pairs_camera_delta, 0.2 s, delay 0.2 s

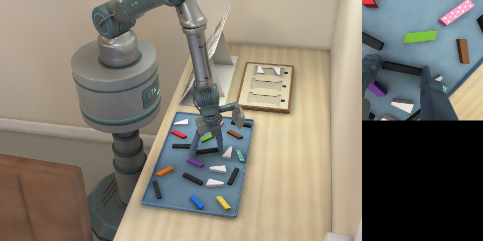R 137 99 1768, 20 74 64, 97 -25 -2, 85. Base. Camera 1992, -5 -78 -63

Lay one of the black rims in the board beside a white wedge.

position x=+0 y=+0 z=+0 grip=-11 | base forward=+0 left=+0 turn_left=+0.0
